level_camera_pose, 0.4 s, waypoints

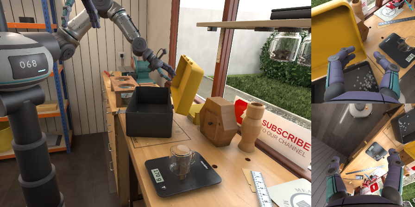R -183 -5 511, 0 100 0, 46 0 89, 83, tips 0 -50 96, 8 49 97, -8 49 97. L 68 178 751, 76 62 -21, -40 19 -90, 33, tips 0 25 97, 8 -20 97, -8 -19 97. Camera 462, 1 37 93, 100 -3 0
R454499378500600500546500589083t500500500i500500500m500500500 L517545438576562479460519410033t500500500i500500500m500500500

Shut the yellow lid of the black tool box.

L524545436592538495493504400019t500492499i500504499m500504499
